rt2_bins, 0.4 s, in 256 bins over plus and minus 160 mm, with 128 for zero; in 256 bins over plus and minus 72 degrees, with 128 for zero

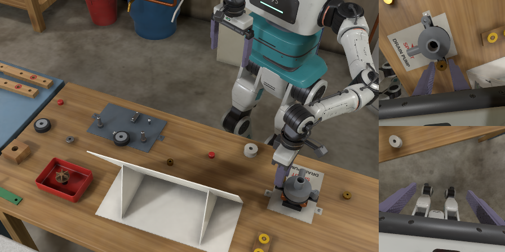R 374 6 1093, 0 0 -100, 0 -100 0, 128. L 572 402 957, 0 0 -100, 98 18 0, 36. Base. Camera 1295 717 2002, -48 -47 -74, -70 71 1

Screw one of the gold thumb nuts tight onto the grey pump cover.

0 128 128 128 128 128 128 0 128 128 128 128 128 120 255 128 128 128
